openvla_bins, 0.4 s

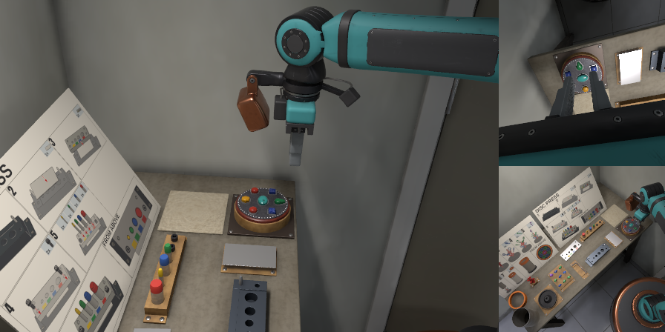R 85 -21 886, -4 84 54, -7 54 -84, 23. Camera 619, 3 -84 -54

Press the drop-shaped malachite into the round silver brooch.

130 124 125 128 128 128 54
